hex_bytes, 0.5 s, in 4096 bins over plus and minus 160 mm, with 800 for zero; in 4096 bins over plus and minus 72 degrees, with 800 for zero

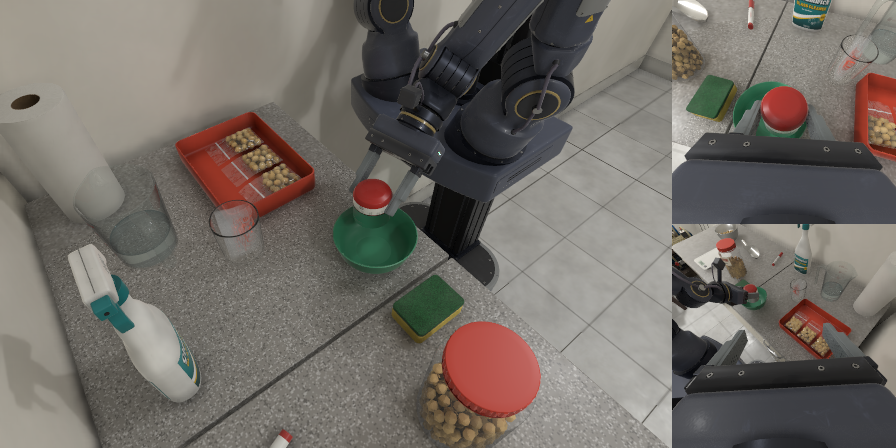R -63 245 790, -9 58 -81, -99 -2 10, 110. L 49 469 448, -51 63 -58, -75 0 66, 61. Camera 579, -2 77 64, 100 2 0

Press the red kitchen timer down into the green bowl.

80080080080080080000086470F88D8008008008A7
